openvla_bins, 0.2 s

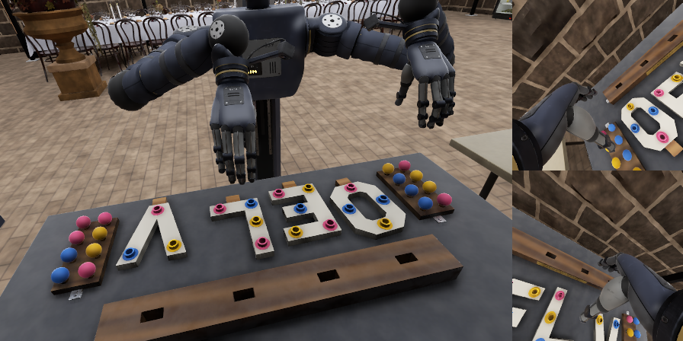R -17 -24 530, 6 82 58, 5 57 -82, 96, tips 15 -12 123, 21 106 124, 4 106 125, -13 107 122, -28 104 102. L 343 -132 613, 6 82 58, -5 -57 82, 96, tips 15 12 123, 21 -106 124, 4 -106 125, -13 -107 122, -28 -104 102. Base. Camera 553, -6 -82 -57

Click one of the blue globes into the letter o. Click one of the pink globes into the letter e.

129 128 128 128 128 128 255 128 128 128 128 128 128 128 128 128 128 128 128 128 128 128 128 127 128 128 128 128 255 128 128 128 128 128 128 128 128 128 128 128 128 128 128 128 111 127 144
